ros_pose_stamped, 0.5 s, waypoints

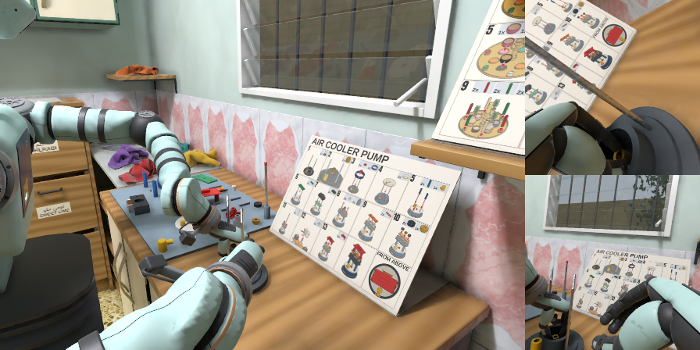R 380 -344 163, 13 74 -66, 90 19 39, 12, tips 13 27 104, 18 52 106, 4 52 105. L 463 -163 36, 5 2 -100, -97 25 -5, 3, tips 12 -29 104, 13 -51 105, 6 -38 53. Base. Camera 203 -765 464, 45 83 -32, 88 -48 -1
right_pose: {position: {x: 0.3803, y: -0.3439, z: 0.1630}, orientation: {x: -0.512, y: -0.753, z: -0.377, w: 0.171}}
right_gripper: {position: 0.0120}
right_thumb: {thumb_x: 0.0126, thumb_y: 0.0270, thumb_z: 0.1045}
right_index: {index_x: 0.0176, index_y: 0.0517, index_z: 0.1056}
right_middle: {middle_x: 0.0036, middle_y: 0.0516, middle_z: 0.1053}
left_pose: {position: {x: 0.4626, y: -0.1635, z: 0.0356}, orientation: {x: -0.613, y: 0.790, z: -0.007, w: 0.028}}
left_gripper: {position: 0.0034}
left_thumb: {thumb_x: 0.0125, thumb_y: -0.0287, thumb_z: 0.1039}
left_index: {index_x: 0.0129, index_y: -0.0513, index_z: 0.1053}
left_middle: {middle_x: 0.0057, middle_y: -0.0380, middle_z: 0.0530}
base: {forward: 0.0000, left: 0.0000, turn_left: 0.000}

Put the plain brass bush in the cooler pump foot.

right_pose: {position: {x: 0.3803, y: -0.3437, z: 0.1630}, orientation: {x: -0.512, y: -0.753, z: -0.377, w: 0.171}}
right_gripper: {position: 0.0119}
right_thumb: {thumb_x: 0.0122, thumb_y: 0.0268, thumb_z: 0.1041}
right_index: {index_x: 0.0176, index_y: 0.0511, index_z: 0.1054}
right_middle: {middle_x: 0.0036, middle_y: 0.0518, middle_z: 0.1053}
left_pose: {position: {x: 0.4625, y: -0.1633, z: 0.0353}, orientation: {x: -0.613, y: 0.790, z: -0.008, w: 0.029}}
left_gripper: {position: 0.0070}
left_thumb: {thumb_x: 0.0125, thumb_y: -0.0258, thumb_z: 0.1043}
left_index: {index_x: 0.0129, index_y: -0.0532, index_z: 0.1055}
